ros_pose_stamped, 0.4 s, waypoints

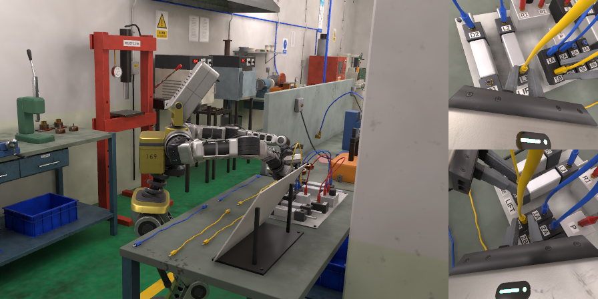R 560 -38 74, 55 45 -71, 63 -77 0, 20. L 632 26 73, 28 -61 -74, -91 -41 0, 20. Base. Camera 10 -1972 672, 12 97 -22, 99 -12 4
right_pose: {position: {x: 0.5599, y: -0.0381, z: 0.0744}, orientation: {x: -0.871, y: -0.311, z: -0.360, w: 0.128}}
right_gripper: {position: 0.0197}
left_pose: {position: {x: 0.6323, y: 0.0260, z: 0.0729}, orientation: {x: 0.784, y: -0.506, z: 0.302, w: 0.194}}
left_gripper: {position: 0.0197}
base: {forward: 0.0000, left: 0.0000, turn_left: 0.000}

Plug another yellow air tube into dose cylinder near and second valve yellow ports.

right_pose: {position: {x: 0.5122, y: -0.0670, z: 0.1033}, orientation: {x: -0.896, y: -0.340, z: -0.270, w: 0.090}}
left_pose: {position: {x: 0.6077, y: 0.0700, z: 0.1067}, orientation: {x: 0.782, y: -0.528, z: 0.282, w: 0.174}}
